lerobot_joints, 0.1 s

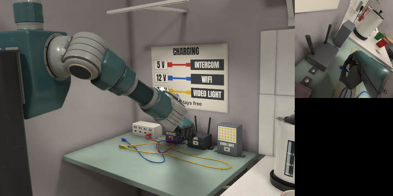R joints 48 28 -48 69 17 -111 129, 601 -296 49, 12 -2 -99, -29 -96 -2, 0, tips 17 36 106, 19 54 108, 7 45 63, -10 43 56, -22 42 51. Torso joints 852. Base. Camera -595 -589 455, 92 36 -17, 35 -93 -5
{"j1.pos": 47.8, "j2.pos": 28.2, "j3.pos": -48.0, "j4.pos": 69.1, "j5.pos": 17.5, "j6.pos": -110.9, "j7.pos": 128.9, "grip.pos": 0, "thumb_x.pos": 17.4, "thumb_y.pos": 35.6, "thumb_z.pos": 105.9, "index_x.pos": 18.7, "index_y.pos": 54.3, "index_z.pos": 108.3, "middle_x.pos": 6.7, "middle_y.pos": 44.9, "middle_z.pos": 63.0, "ring_x.pos": -10.4, "ring_y.pos": 42.8, "ring_z.pos": 56.1, "little_x.pos": -22.1, "little_y.pos": 41.9, "little_z.pos": 51.0, "t1.pos": 852.5, "forward.pos": 0.0, "left.pos": 0.0, "turn_left.pos": 0.0}

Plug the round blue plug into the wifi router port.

{"j1.pos": 47.4, "j2.pos": 28.3, "j3.pos": -47.6, "j4.pos": 67.3, "j5.pos": 17.1, "j6.pos": -111.0, "j7.pos": 129.9, "grip.pos": 0, "thumb_x.pos": 19.7, "thumb_y.pos": 54.0, "thumb_z.pos": 94.7, "index_x.pos": 22.7, "index_y.pos": 37.1, "index_z.pos": 95.9, "middle_x.pos": 6.7, "middle_y.pos": 45.2, "middle_z.pos": 63.3, "ring_x.pos": -10.6, "ring_y.pos": 43.0, "ring_z.pos": 55.8, "little_x.pos": -21.7, "little_y.pos": 41.9, "little_z.pos": 50.9, "t1.pos": 852.4, "forward.pos": 0.0, "left.pos": -0.1, "turn_left.pos": 0.0}
